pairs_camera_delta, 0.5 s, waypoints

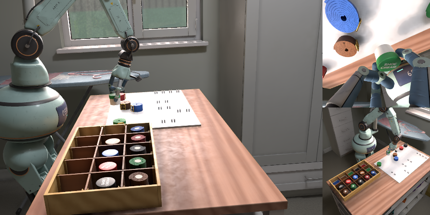R -218 -54 1480, -30 93 19, -71 -8 -70, 44, tips 0 28 103, 50 28 146, -5 1 145. Base. Camera 475, -4 -95 -30

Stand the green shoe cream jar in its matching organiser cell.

position x=+18 y=+2 z=-102 rotation rx=+0.6 ry=+17.2 rz=+6.0 grip=-15 thumb thumb_x=+0 thumb_y=+1 thumb_z=+0 index index_x=-10 index_y=-5 index_z=-1 middle middle_x=+9 middle_y=+3 middle_z=-4
